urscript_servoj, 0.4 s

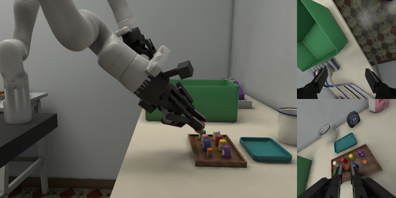R joints 21 43 -1 104 -30 -20 -13, 724 -115 80, 77 13 -62, -21 -87 -45, 17. L joints -5 19 -2 104 1 35 125, 576 354 167, 38 1 -93, -78 54 -31, 85. Camera 654 -689 232, -6 98 -19, 100 6 0
servoj([0.3680, 0.7489, -0.0238, 1.8094, -0.5307, -0.3559, -0.2225]) # right
rq_move(205) # right
servoj([-0.0836, 0.3318, -0.0386, 1.8115, 0.0094, 0.6131, 2.1834]) # left
rq_move(0) # left

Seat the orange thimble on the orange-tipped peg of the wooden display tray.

servoj([0.5042, 0.8588, 0.1386, 1.9085, -0.4513, -0.7127, -0.0426]) # right
rq_move(220) # right
